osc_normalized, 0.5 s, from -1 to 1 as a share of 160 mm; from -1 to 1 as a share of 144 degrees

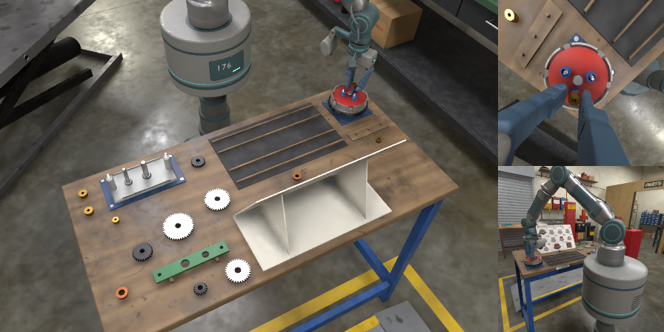R 532 281 84, 0 0 -100, -94 -35 -1, 24. Base. Camera 1384 -624 1084, -55 32 -77, 52 86 -1

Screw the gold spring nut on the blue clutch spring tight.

[0.060, -0.030, -0.001, -0.002, -0.001, 0.425, 0.47, 0.000, 0.000, 0.000]
